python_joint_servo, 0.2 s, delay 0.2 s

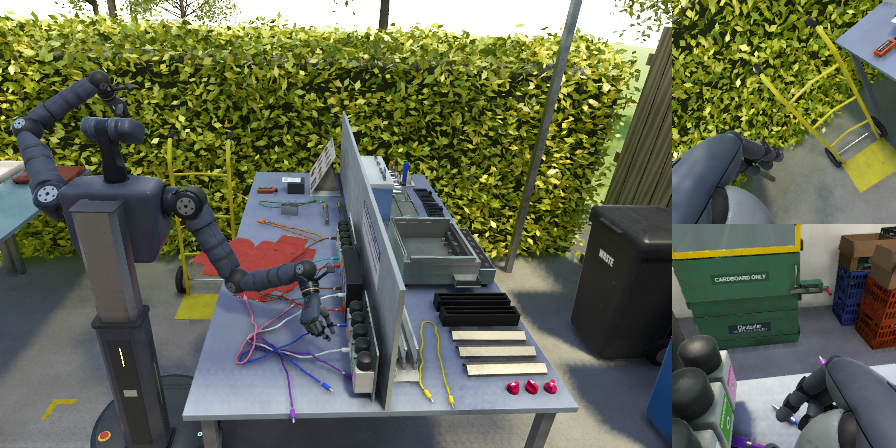R joints -10 25 119 92 -38 -81 93, -267 -709 139, -24 -56 -79, -91 40 0, 11, tips 15 28 124, 15 65 126, 7 43 74, -10 40 66, -21 39 60. L joints 129 33 -82 85 91 -99 52, 530 143 589, 0 0 -100, -100 0 0, 96, tips 15 12 123, 21 -106 124, 4 -106 125, -13 -107 122, -28 -104 102. Torso joints 759. Base. Camera -1353 -631 1081, 89 -7 -45, -6 -100 4
right.servo_j([-0.178, 0.439, 2.073, 1.599, -0.668, -1.415, 1.622])
right.gripper.move(0.011)
right.move_thumb(0.015, 0.028, 0.124)
right.move_index(0.015, 0.065, 0.126)
right.move_middle(0.007, 0.043, 0.074)
right.move_ring(-0.010, 0.040, 0.066)
right.move_little(-0.021, 0.039, 0.060)
left.servo_j([2.254, 0.574, -1.439, 1.481, 1.590, -1.725, 0.911])
left.gripper.move(0.096)
left.move_thumb(0.015, 0.012, 0.123)
left.move_index(0.021, -0.106, 0.124)
left.move_middle(0.004, -0.106, 0.125)
left.move_ring(-0.013, -0.107, 0.122)
left.move_little(-0.028, -0.104, 0.102)
torso.move(0.759)
base.move(0.000, 0.000, 0.000)

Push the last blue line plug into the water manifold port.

right.servo_j([-0.204, 0.484, 2.161, 1.276, -0.847, -1.316, 1.963])
right.move_index(0.015, 0.065, 0.125)
right.move_middle(0.006, 0.043, 0.073)
left.servo_j([2.255, 0.575, -1.438, 1.482, 1.590, -1.726, 0.911])
